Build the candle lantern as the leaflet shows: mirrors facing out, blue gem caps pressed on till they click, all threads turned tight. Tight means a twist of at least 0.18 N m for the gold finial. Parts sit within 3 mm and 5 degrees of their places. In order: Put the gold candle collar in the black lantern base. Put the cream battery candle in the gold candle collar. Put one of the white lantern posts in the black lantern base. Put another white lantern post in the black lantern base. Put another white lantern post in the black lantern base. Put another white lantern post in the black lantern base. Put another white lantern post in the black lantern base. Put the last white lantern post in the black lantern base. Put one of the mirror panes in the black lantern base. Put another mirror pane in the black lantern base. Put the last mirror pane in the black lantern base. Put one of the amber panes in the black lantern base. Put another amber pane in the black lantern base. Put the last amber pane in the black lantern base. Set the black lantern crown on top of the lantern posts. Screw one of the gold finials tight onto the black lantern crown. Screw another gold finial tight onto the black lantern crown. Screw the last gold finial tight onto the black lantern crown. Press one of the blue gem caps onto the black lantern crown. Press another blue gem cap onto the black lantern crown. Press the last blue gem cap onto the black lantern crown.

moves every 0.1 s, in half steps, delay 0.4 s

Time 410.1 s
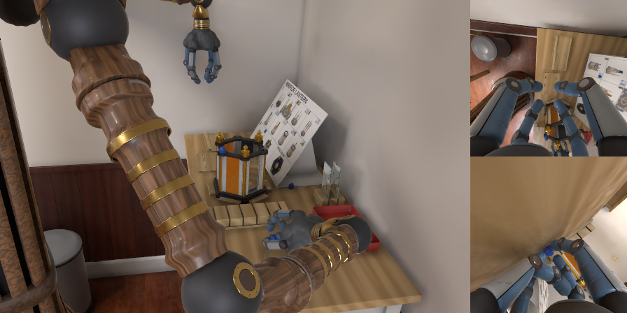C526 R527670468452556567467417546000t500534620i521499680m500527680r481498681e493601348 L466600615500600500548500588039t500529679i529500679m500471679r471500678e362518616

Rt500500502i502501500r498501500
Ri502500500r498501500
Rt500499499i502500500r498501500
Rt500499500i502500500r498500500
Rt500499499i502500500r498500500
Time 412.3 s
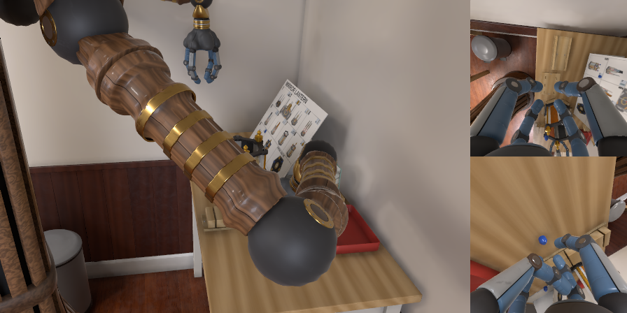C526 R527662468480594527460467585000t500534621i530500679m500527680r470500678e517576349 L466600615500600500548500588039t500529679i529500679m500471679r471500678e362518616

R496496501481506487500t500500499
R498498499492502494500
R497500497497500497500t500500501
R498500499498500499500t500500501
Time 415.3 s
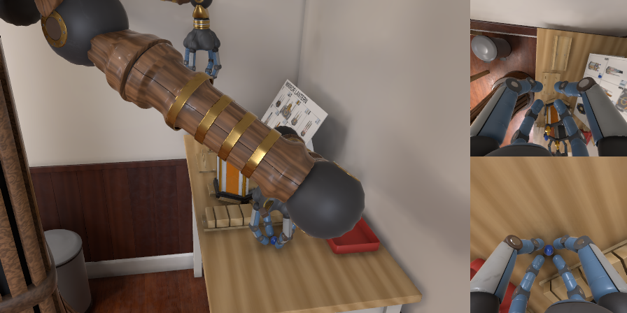C526 R527670468500600500465500594034t500473679i527500679m500527679r473500679e528576367 L466600615500600500548500588039t500529679i529500679m500471679r471500678e362518616

hold
Rt500506500i494500500m500494500r505500500
Rt500506500i494500500m500494500r505500500
Rt500506500i494500500m500494500r505500500
Rt500506500i494500500m500494500r505500500
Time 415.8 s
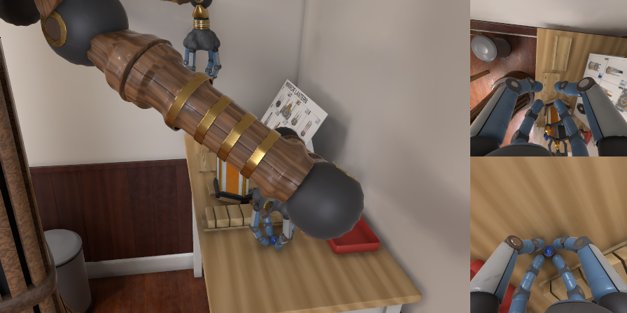C526 R527670468500600500465500594027t500478679i523500679m500524679r476500679e528576367 L466600615500600500548500588039t500529679i529500679m500471679r471500678e362518616

Rt500501499i496500499m500499499r506500499
R499502498t500504498i495500497m500494497r504500498
Rt500508496i490500494m500489494r509500495
Rt500511494i485500492m500484492r513500492
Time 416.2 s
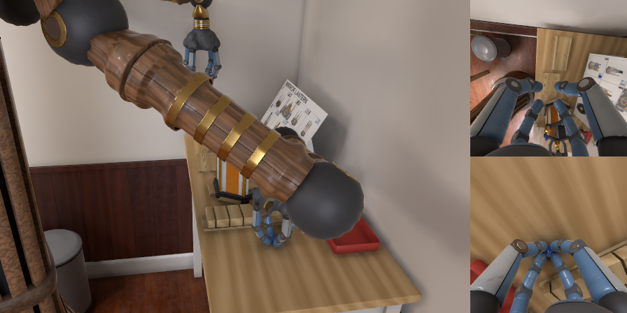C526 R527670468500600500465500594017t500483680i518500680m500519680r481500680e528576367 L466600615500600500548500588039t500529679i529500679m500471679r471500678e362518616

R499498498i485500492r514500492e506494505
R499490498m500485492
R498484499
R498480499
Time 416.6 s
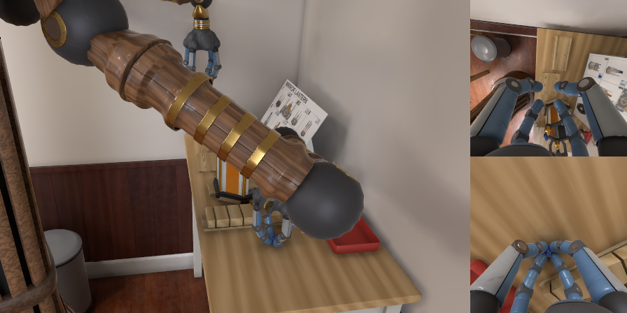C526 R527670468499600500465500594015t500484679i517500679m500518679r482500679e528576367 L466600615500600500548500588039t500529679i529500679m500471679r471500678e362518616

R499482498
R499486498
R499492498
hold
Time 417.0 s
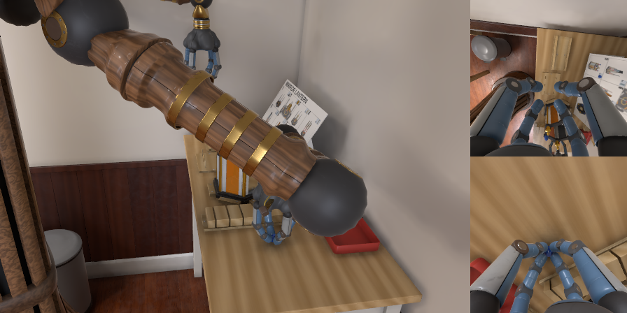C526 R527667468499600500465500594015t500484679i517500679m500518679r482500679e529574366 L466600615500600500548500588039t500529679i529500679m500471679r471500678e362518616

R498498501
hold
hold
R499498498
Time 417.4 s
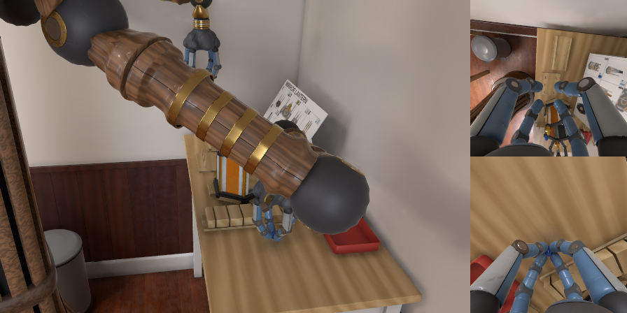C526 R527665468499600500465500594015t500484679i517500679m500518679r482500679e529573366 L466600615500600500548500588039t500529679i529500679m500471679r471500678e362518616

hold
R498490501
R497472503
R496452507
R495434510
R495426512
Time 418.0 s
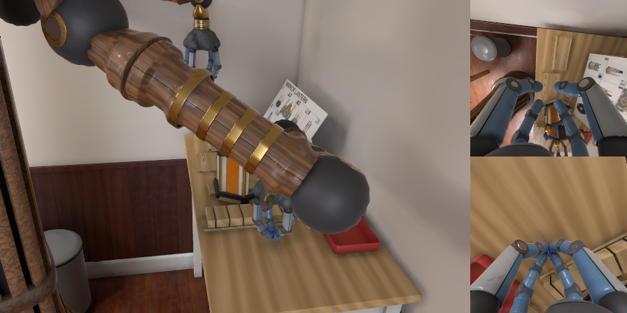C526 R527665468499600500465500594015t500484679i517500679m500518679r482500679e529573366 L466600615500600500548500588039t500529679i529500679m500471679r471500678e362518616

R493424512
R493424512
R493424512e522462518
R493424512
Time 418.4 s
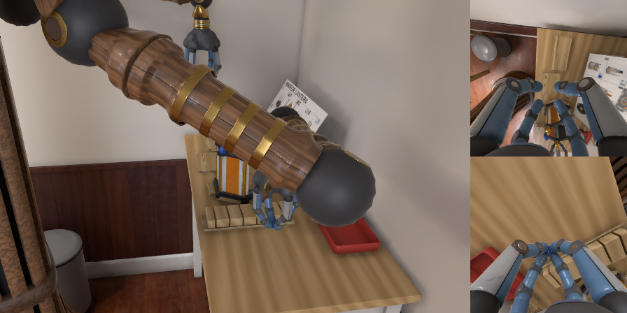C526 R526653470500600500465500594015t500484679i517500679m500518679r482500679e532568367 L466600615500600500548500588039t500529679i529500679m500471679r471500678e362518616

R495422512
R493426512
R495432510
R496450507
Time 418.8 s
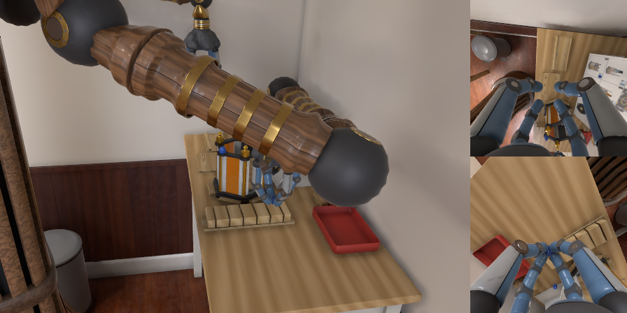C526 R525636474500600500465500594015t500484679i517500679m500518679r482500679e536560370 L466600615500600500548500588039t500529679i529500679m500471679r471500678e362518616

R497472503
R498488501
hold
R499498498
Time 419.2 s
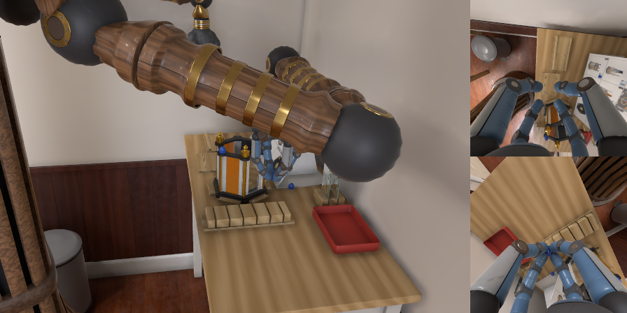C526 R524621476500600500465500594015t500484679i517500679m500518679r482500679e540554373 L466600615500600500548500588039t500529679i529500679m500471679r471500678e362518616

hold
hold
R493488512
R489478533
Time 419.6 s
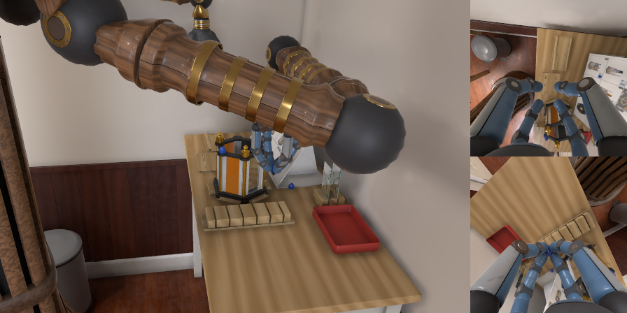C526 R524618477499600500465500594015t500484679i517500679m500518679r482500679e540553374 L466600615500600500548500588039t500529679i529500679m500471679r471500678e362518616

R481480562e523488577
R472488588t500509495i486501492m500484491e524492603
R468494601e520500615
R466500604501500498500e512504617
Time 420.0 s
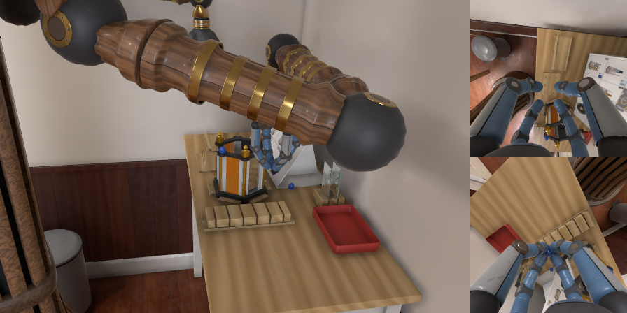C526 R523616480499600500465500594015t500484679i517500679m500518679r482500679e541553378 L466600615500600500548500588039t500529679i529500679m500471679r471500678e362518616

R466504604e504504618
R467504606e497504616
R467506606e490504614
R466510604e483502611
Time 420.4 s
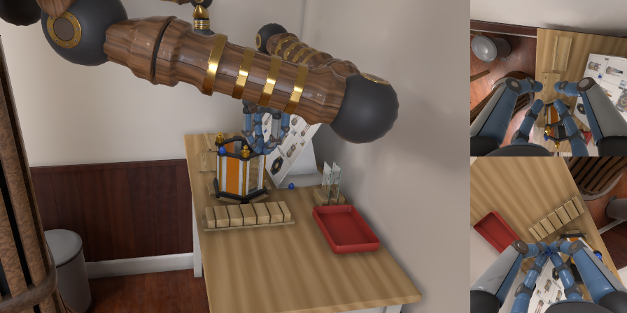C526 R517615502500600500465500594014t500484679i517500679m500518679r482500679e546552402 L466600616500600500548500588039t500529679i529500679m500471679r471500678e362518616

R468512603e477504605
R469512601e473502600
R472516594504500499500
R474518589
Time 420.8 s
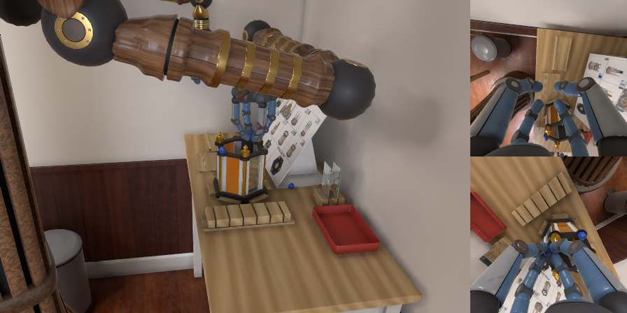C526 R509616526500600499465501594014t500484679i517500679m500518679r482500679e544552429 L466600615500600500548500588039t500529679i529500679m500471679r471500678e362518616

R477524576
R482528558
R491522532
R498512509
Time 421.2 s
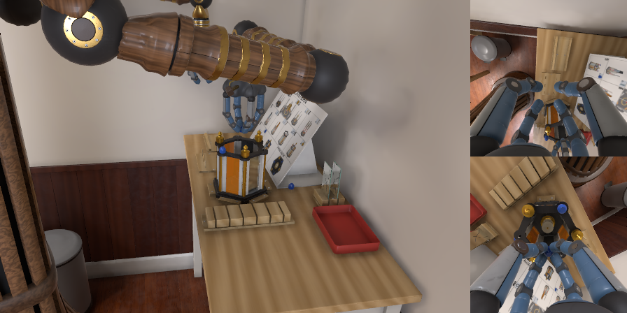C526 R503620549500600499465501594014t500484679i517500679m500518679r482500679e537552450 L466600616500600500548500588039t500529679i529500679m500471679r471500678e362518616

hold
R501500496
R501500498502500499500e501494502
hold
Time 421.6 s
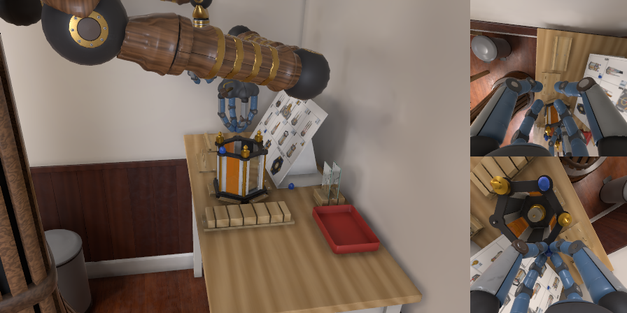C526 R500625558500600500465500594014t500484679i517500679m500518679r482500679e533555458 L466600616500600500548500588039t500529679i529500679m500471679r471500678e362518616

hold
hold
hold
hold
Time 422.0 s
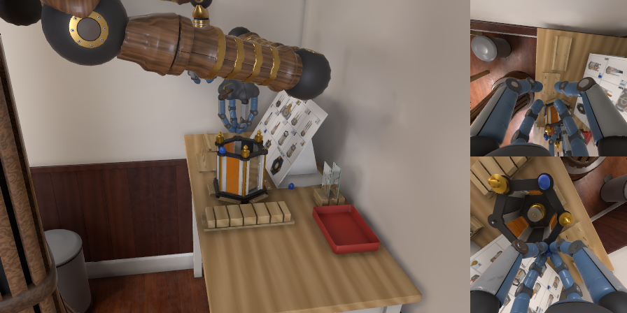C526 R500625558501600501465499594014t500484679i517500679m500518679r482500679e533554458 L466600615500600500548500588039t500529679i529500679m500471679r471500678e362518616

hold
R501498496
hold
R499498496
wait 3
R499502498501500502500
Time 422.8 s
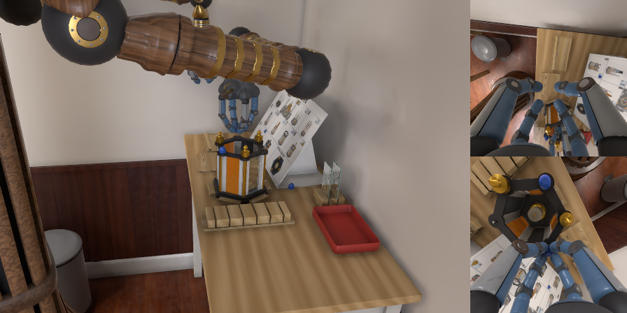C526 R501625557501600501465499594014t500484679i517500679m500518679r482500679e533554457 L466600615500600500548500588039t500529679i529500679m500471679r471500678e362518616

R499508498
R501510496
R499512496
R499510496
R499506498
hold
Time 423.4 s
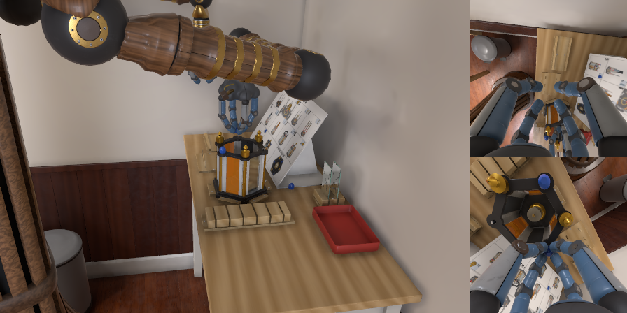C526 R500627558500600501465499594014t500484679i517500679m500518679r482500679e533555457 L466600615500600500548500588039t500529679i529500679m500471679r471500678e362518616

hold
R499498496
Rt500511494i483501490m499481489r517500490
R499502496t500518489i473501483m499471481r526500483
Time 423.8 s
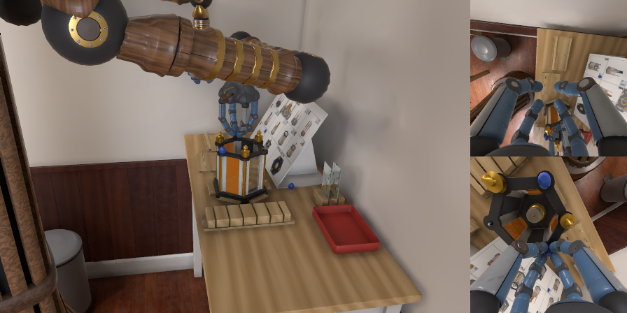C526 R501629558500600501465499594014t500484679i517500679m500518679r482500679e533556457 L466600615500600500548500588039t500529679i529500679m500471679r471500678e362518616

R499508496t500522486i468501478m499466476r532500478
R499510498
R501510498
R501510496
R501512496
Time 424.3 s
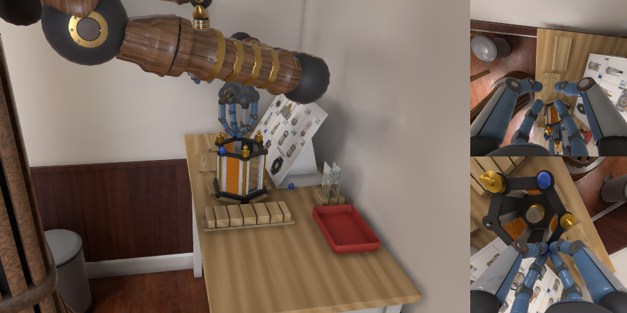C526 R500630557500600501465499594013t500485679i516500679m500518679r483500678e533557457 L466600615500600500548500588039t500529679i529500679m500471679r471500678e362518616

R499510498t500519487i472500480m500471480r528500480
Rr528501480
R501504498
R502496499t500518488r528504480
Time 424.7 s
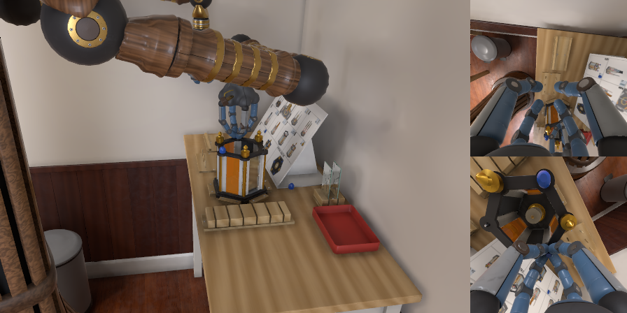C526 R500631557500600501465499594006t500488677i512499676m501514677r486499677e532557457 L466600615500600500548500588039t500529679i529500679m500471679r471500678e362518616

R502492501
R502488501t500514491m492474482
R502488501i477501483m492473481r526508482
Rm493472480
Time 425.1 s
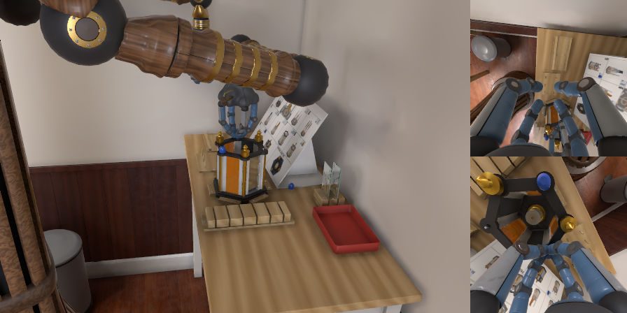C526 R500631557500600501465499594000t500492674i508499674m507512676r487493676e532557457 L466600615500600500548500588039t500529679i529500679m500471679r471500678e362518616

hold
Rt500515490
R502494501t500492504i508500504m493503502r498509503
R502494501r501509503
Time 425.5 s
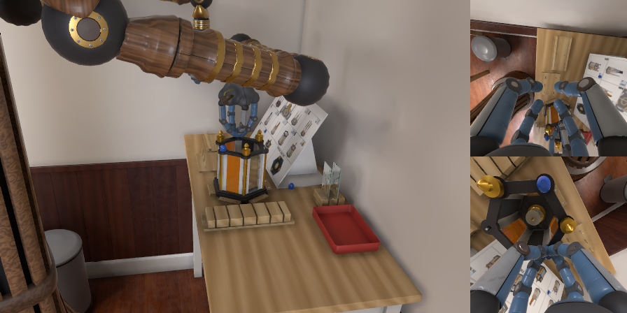C526 R500630557500600501465499594002t500492675i508500674m507513677r488491676e533557457 L466600615500600500548500588039t500529679i529500679m500471679r471500678e362518616

R502496499
R501498496t500498501i502500501m493499500r502509499
R498498494t500504498i494500497m495492496r509508495
R496498495
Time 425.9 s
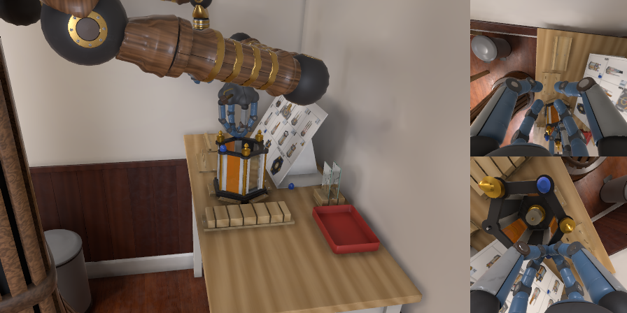C526 R500629557500600501465499594009t500488677i513500677m507516678r484491679e533557457 L466600615500600500548500588039t500529679i529500679m500471679r471500678e362518616

R496498493
R495496491
R495496491498500501500t500502499r509506495
R493496490
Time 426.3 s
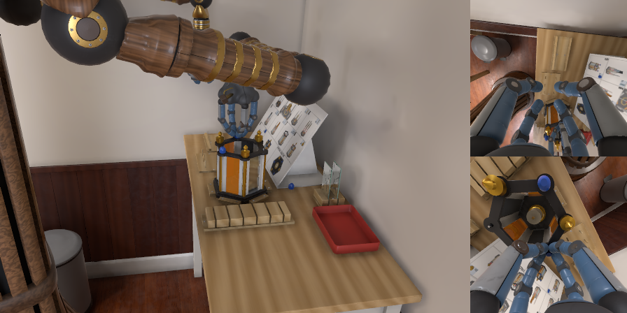C526 R500629556500600501465499594010t500487677i512500677m504517679r484494680e533557456 L466600616500600500548500588039t500529679i529500679m500471679r471500678e362518616

R493498490t500501500i499500499m497492496r508504496
R495496489t500500501i499500500m498493497r507504496
R495490491t500499500i500499500m498494497
R496484493t500499500i500499500r507503496e500486508
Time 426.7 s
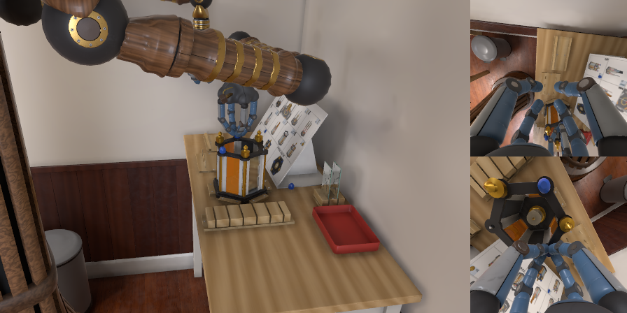C526 R500628556500600501465499594009t500488677i512500676m502517679r483496680e533557456 L466600616500600500548500588039t500529679i529500679m500471679r471500678e362518616

R498476494i500499500
R498470494m498493496r506503497
R499472496i501500500m500499499
R500474500r501500500
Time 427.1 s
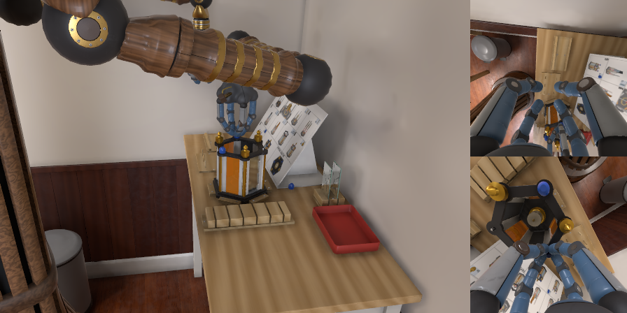C526 R499627555500600500465500594012t500487677i512500677m502519680r483497680e534555456 L466600616500600500548500588039t500529679i529500679m500471679r471500678e362518616

R499480498
R499488496t500499500
R499494496
R499496498
